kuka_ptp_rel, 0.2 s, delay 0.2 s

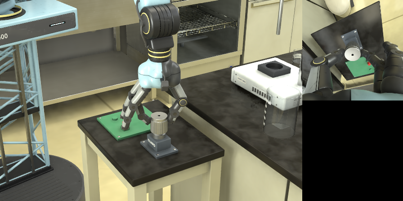R joints -31 47 -30 97 31 44 111, 747 124 95, -1 0 -100, -57 -82 0, 41, tips 0 -34 176, 30 95 176, 0 31 178, -30 96 176. Torso joints 533. Camera 1684 -682 763, -69 57 -45, 64 77 -1

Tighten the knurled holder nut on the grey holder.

PTP_REL {A1 3.18, A2 -1.73, A3 4.67, A4 0.11, A5 -5.25, A6 -0.93, A7 -16.66}
GRIP(43.7)
SET_thumb({thumb_x 0.0, thumb_y -3.0, thumb_z 0.5})
SET_middle({middle_x 0.0, middle_y 5.2, middle_z 1.1})
